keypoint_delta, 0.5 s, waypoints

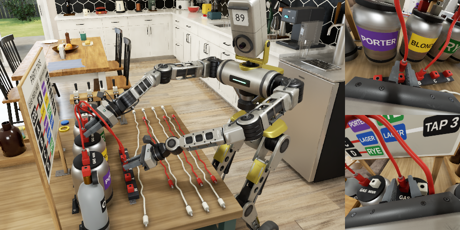R -348 535 930, -74 41 -53, -58 0 81, 30. L -194 672 901, -91 41 -1, -1 0 100, 16. Base. Camera 1535, -1 45 89, 100 2 0

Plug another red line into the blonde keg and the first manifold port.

R501500500500499501500499501 L501500499500498485499498517 B500500500
